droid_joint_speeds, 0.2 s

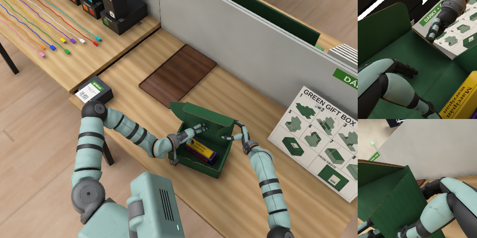R joints 65 39 -46 79 113 -29 45, 637 4 163, -14 95 -28, 99 15 0, 59, tips 12 2 104, 18 73 106, 4 73 105. L joints 98 61 -113 118 -9 -65 147, 580 100 104, 62 -29 -73, -66 31 -69, 81, tips 15 8 102, 18 -88 105, 3 -91 106. Torso joints 189. Base. Camera -36 -206 1356, 44 29 -85, 54 -84 -1

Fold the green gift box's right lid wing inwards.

[0.00, 0.13, -0.21, 0.29, -0.21, 0.26, 0.23, 0.33, 0.000, 0.000, 0.000, 0.000, -0.019, 0.002, 0.000, -0.018, 0.000, 0.01, 0.01, 0.00, 0.01, 0.01, 0.00, 0.00, 0.00, 0.000, 0.000, 0.000, 0.000, 0.000, 0.000, 0.000, 0.000, 0.000, -0.002, 0.000, 0.000, 0.00]
